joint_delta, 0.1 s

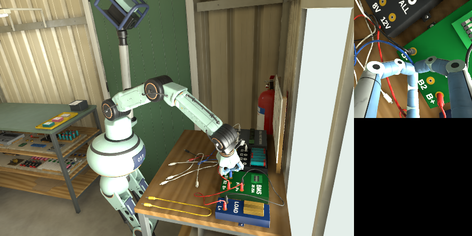R joints 22 56 60 29 72 30, 601 -132 73, 2 46 -89, 43 -81 -41, 0, tips 0 -4 133, 10 5 133, -7 4 133. Torso joints 299. Base. Camera 714 -1019 711, -33 86 -39, 94 32 -9

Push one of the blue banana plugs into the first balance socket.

R469470536418441553501t500505497i494497496m505497497 B500500500
